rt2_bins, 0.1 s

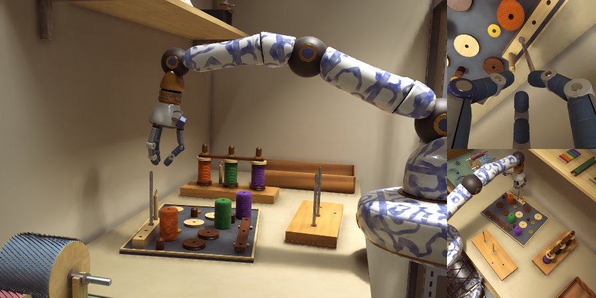R 730 45 989, 16 1 -99, 95 27 16, 20, tips 0 -18 147, 15 8 146, -16 9 147. Base. Camera 258 1121 1189, 27 -95 -14, -96 -27 2

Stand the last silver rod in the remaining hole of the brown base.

0 132 130 127 129 127 130 220 128 128 128 128 128 128 128 128 128 128 128 128
